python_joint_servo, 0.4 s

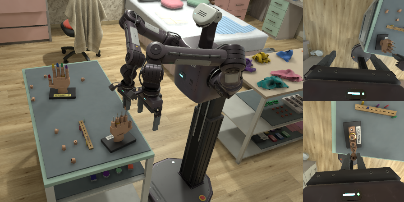R joints 121 22 -115 105 -71 24 -16, 454 -66 1082, 0 0 -100, 13 -99 0, 19. L joints 147 24 -140 80 -84 52 126, 526 246 1266, 0 0 -100, 0 -100 0, 110. Torso joints 799. Base. Camera 1016 954 1978, -47 -66 -59, -85 51 10
right.servo_j([2.110, 0.377, -2.001, 1.829, -1.232, 0.420, -0.281])
right.gripper.move(0.019)
left.servo_j([2.567, 0.416, -2.439, 1.404, -1.461, 0.909, 2.200])
left.gripper.move(0.110)
torso.move(0.799)
base.move(0.000, 0.000, 0.000)

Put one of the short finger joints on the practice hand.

right.servo_j([2.081, 0.374, -2.013, 1.827, -1.214, 0.389, -0.279])
right.gripper.move(0.000)
